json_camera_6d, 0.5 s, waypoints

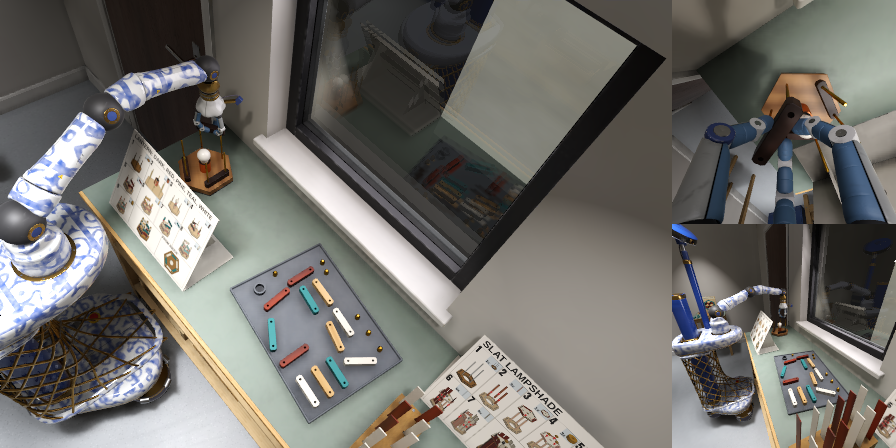R -413 -321 1622, -15 53 84, -23 80 -55, 22, tips 0 -22 146, 14 10 145, -15 10 145. Base. Camera 1423, 15 -53 -83
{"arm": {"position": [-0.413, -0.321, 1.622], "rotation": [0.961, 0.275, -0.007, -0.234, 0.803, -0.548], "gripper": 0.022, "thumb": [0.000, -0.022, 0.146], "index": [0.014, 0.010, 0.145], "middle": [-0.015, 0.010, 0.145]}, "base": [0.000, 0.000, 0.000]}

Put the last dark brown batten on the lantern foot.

{"arm": {"position": [-0.412, -0.320, 1.622], "rotation": [0.961, 0.276, -0.005, -0.234, 0.804, -0.547], "gripper": 0.007, "thumb": [0.000, -0.016, 0.144], "index": [0.013, 0.007, 0.144], "middle": [-0.015, 0.006, 0.145]}, "base": [0.000, 0.012, 0.000]}
